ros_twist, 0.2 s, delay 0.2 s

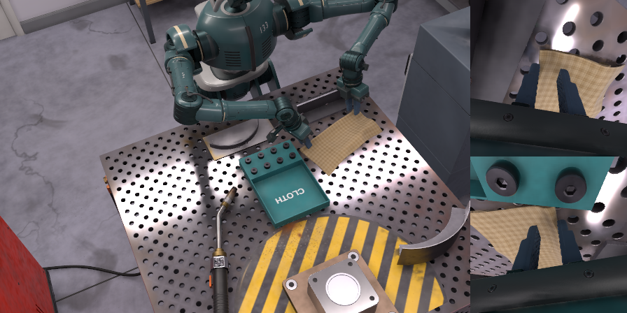R 441 58 885, 7 37 -93, -95 -26 -18, 24. L 379 284 882, 16 3 -99, 95 26 16, 24. Base. Camera 1464 -525 2322, -59 19 -79, 40 92 -8

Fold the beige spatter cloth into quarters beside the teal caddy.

right_twist: {linear: {x: -0.050, y: 0.017, z: 0.062}, angular: {x: 0.02, y: 0.08, z: -0.61}}
right_gripper: {position: 0.063}
left_twist: {linear: {x: 0.093, y: 0.002, z: 0.072}, angular: {x: -0.18, y: 0.02, z: -0.63}}
left_gripper: {position: 0.055}
cmd_vel: {linear: {x: 0.000, y: 0.000}, angular: {z: 0.00}}
